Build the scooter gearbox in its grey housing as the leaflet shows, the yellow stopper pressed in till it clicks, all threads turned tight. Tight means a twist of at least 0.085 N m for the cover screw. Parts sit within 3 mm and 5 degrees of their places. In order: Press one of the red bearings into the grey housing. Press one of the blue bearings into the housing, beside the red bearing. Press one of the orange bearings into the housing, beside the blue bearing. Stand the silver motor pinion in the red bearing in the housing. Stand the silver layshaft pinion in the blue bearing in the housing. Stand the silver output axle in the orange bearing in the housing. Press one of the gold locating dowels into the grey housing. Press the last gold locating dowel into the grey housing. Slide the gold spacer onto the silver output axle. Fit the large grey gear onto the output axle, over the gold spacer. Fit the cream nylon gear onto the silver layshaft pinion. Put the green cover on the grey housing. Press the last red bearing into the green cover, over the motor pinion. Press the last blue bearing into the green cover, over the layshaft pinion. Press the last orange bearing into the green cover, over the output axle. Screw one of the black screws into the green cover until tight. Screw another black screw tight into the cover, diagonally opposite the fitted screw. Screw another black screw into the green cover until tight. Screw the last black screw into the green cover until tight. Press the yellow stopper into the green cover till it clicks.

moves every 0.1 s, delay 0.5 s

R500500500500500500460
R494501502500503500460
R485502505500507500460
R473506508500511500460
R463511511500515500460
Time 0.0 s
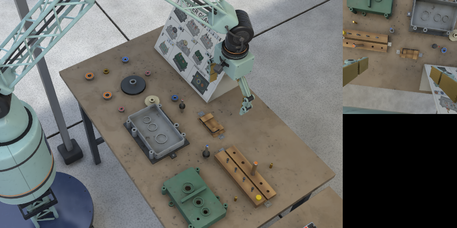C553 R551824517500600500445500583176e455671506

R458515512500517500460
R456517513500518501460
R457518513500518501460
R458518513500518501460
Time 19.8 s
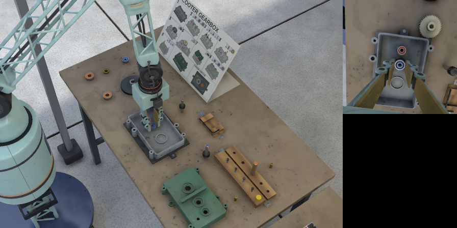C553 R479874522500600500584500555031e456674517

hold
R500499500
R500495500
R500491500
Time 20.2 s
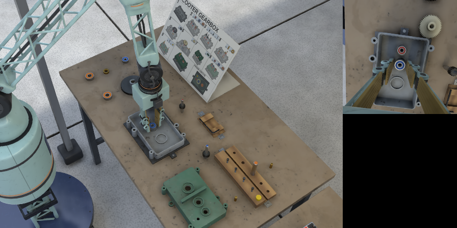C553 R479874522500600500584500555041e456674517

R500490500
R500492500
hold
R500499500
hold
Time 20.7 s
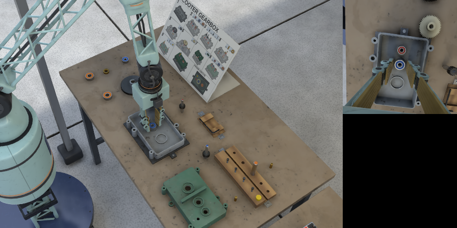C553 R479873522500600500584500555042e456673517

R500500500500500500474
hold
hold
hold
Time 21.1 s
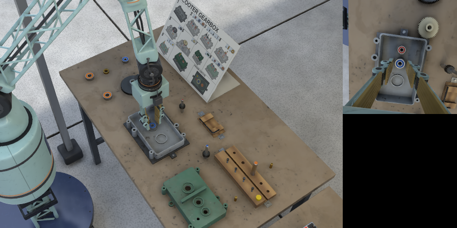C553 R479870522500600500584500555042e453671516

hold
hold
R500502500
R500506500
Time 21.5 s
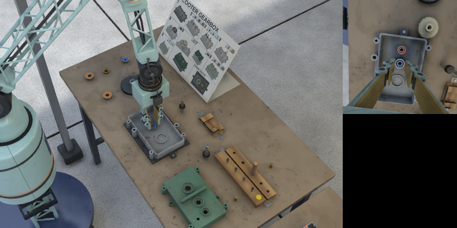C553 R479870522500600500584500555030e453671516

R500510500
R499511500
R499511500
R499513500
R499515500
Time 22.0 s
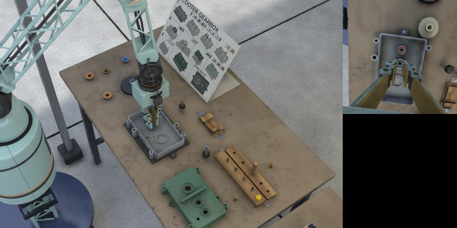C553 R479871522500600500584500555016e453671517

hold
hold
R499504500
R498492500
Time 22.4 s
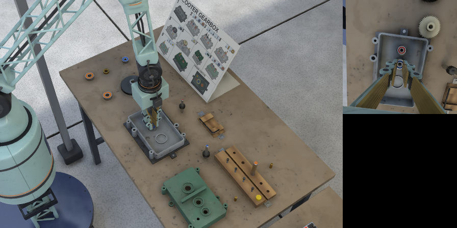C553 R479873522500600500584500555016e455673517

R496472502
R493456506500500500540
R481465517500500500540
R469484528500500500540
R462500534500500501534
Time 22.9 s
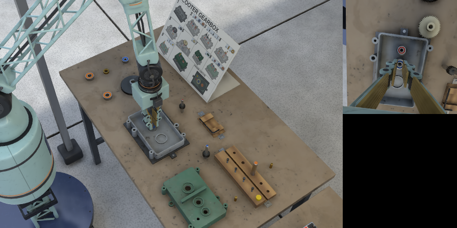C553 R479872522500600500584500555016e455673517

R460507535
R461512535
R460512535
R460511534
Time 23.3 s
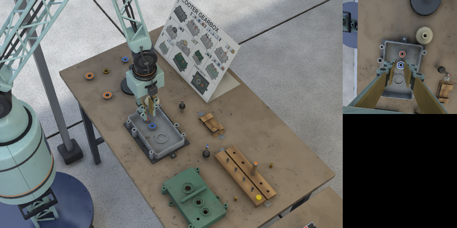C553 R473859527501600500584499555033e442662517

R461511534
R463510533
R466508532
R470506531
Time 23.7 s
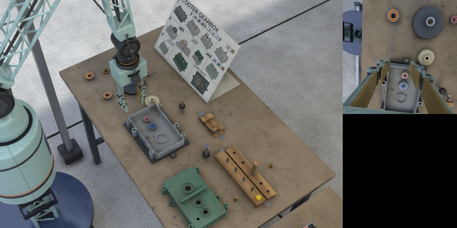C553 R456862542501600500584500555060e436661531

R473506529501500501500
R481506523
R489507514
R495506505
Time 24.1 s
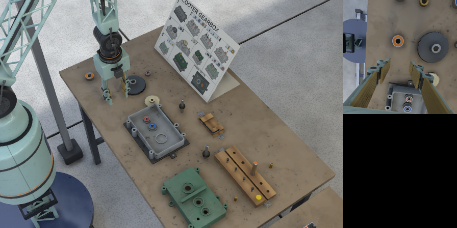C553 R439868555501600500584499555060e433665549

hold
hold
hold
R500506500
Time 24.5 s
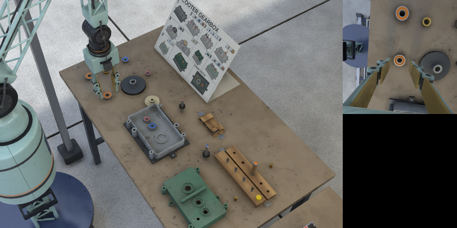C553 R428871566501600500583500556060e426668564

R500512500
R501515500
R500512499
R500508500
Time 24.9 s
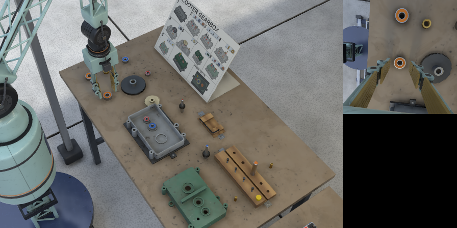C553 R428872566500600500584500555060e426669565

R500505500
hold
hold
R500500500500500500460
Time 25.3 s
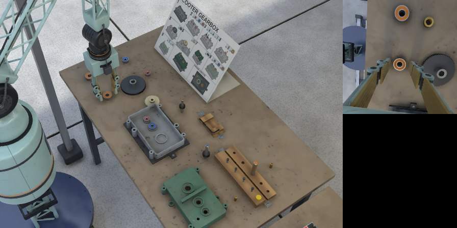C553 R428877566500600500584500555060e430674568

R500500500500500500460
R500500500500500500460
R500500500500500500460
R500500500500500500490
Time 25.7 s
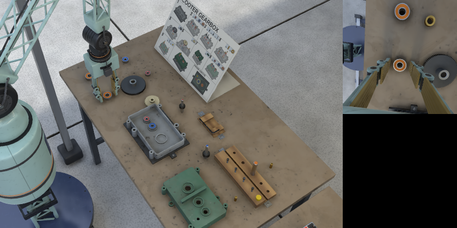C553 R428878566500600500584500555060e432676570

R500500500500500500490
R500500500500500500490
hold
hold
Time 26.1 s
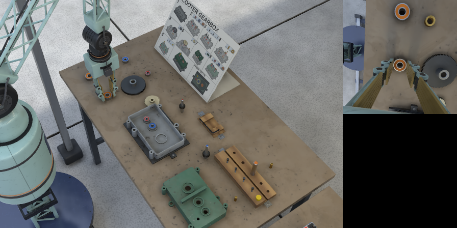C553 R428878566500600500584500555039e432676570

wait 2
R501490500
R503478498
R510467489
R520466480
R529476471
R535488467
R540495465
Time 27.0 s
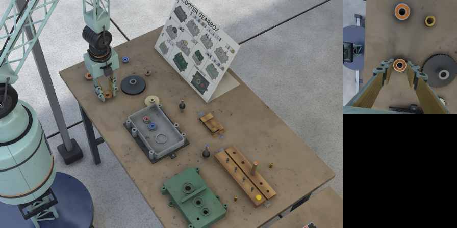C553 R428877566500600501584500555039e431675569

R540496464
R541497465
R541499464
R540501462
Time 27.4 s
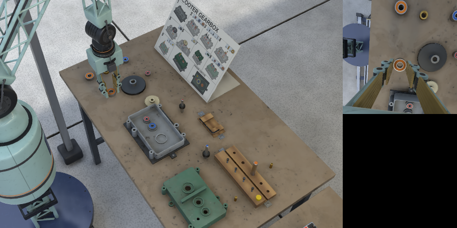C553 R435865558500600501584499555039e427663552

R539503461
R537503461
R538503461
R539504461
